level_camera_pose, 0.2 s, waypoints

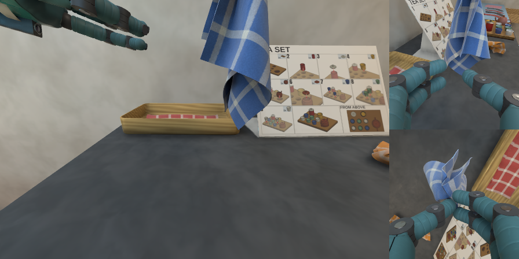R 69 -167 253, 0 100 0, -46 0 89, 0, tips 0 -7 144, 12 6 146, -12 6 145. L -83 -56 220, 92 26 30, 31 0 -95, 18, tips 0 18 145, 12 -17 147, -12 -17 147. Base. Head 0 23. Camera 975, 0 39 92, 100 0 0
R517458313500600500454500589000t500500500i500500500m500500500 L479486305592526530531500405018t500500500i500500500m500500500 B500500500 E500500

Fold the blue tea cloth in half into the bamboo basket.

R517458313500600500457500590000t500506497i500496498m500496498 Lt500500501
